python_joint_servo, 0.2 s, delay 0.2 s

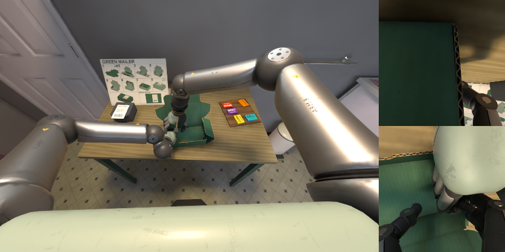R joints 98 4 -116 82 -55 12 79, 537 68 874, 0 19 -98, -4 98 19, 60, tips 0 -43 145, 23 34 147, 0 35 147, -23 47 147. L joints 69 32 -104 115 -58 -77 70, 539 109 838, 77 4 -64, -5 100 1, 5, tips 0 17 144, 23 -8 146, 0 -6 144, -23 -5 144. Torso joints 741. Base. Camera 129 0 1459, 59 -2 -80, -3 -100 0
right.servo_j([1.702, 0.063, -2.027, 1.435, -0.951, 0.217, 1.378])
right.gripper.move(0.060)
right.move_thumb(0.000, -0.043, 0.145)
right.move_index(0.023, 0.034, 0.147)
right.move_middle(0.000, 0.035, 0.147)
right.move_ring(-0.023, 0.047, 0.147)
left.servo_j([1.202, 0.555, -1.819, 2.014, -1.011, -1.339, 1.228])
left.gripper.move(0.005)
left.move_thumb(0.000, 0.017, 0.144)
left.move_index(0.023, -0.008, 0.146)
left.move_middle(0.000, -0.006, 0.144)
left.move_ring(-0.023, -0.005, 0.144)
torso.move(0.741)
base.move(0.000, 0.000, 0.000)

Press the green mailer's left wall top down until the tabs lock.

right.servo_j([1.716, 0.053, -2.022, 1.432, -0.971, 0.228, 1.383])
right.gripper.move(0.073)
right.move_thumb(0.000, -0.045, 0.145)
right.move_index(0.023, 0.048, 0.146)
right.move_middle(0.000, 0.045, 0.146)
right.move_ring(-0.023, 0.040, 0.146)
left.servo_j([1.208, 0.554, -1.834, 2.011, -0.999, -1.334, 1.229])
left.gripper.move(0.000)
left.move_thumb(0.000, 0.010, 0.142)
left.move_index(0.023, -0.005, 0.144)
left.move_middle(0.000, -0.002, 0.142)
left.move_ring(-0.023, 0.000, 0.142)
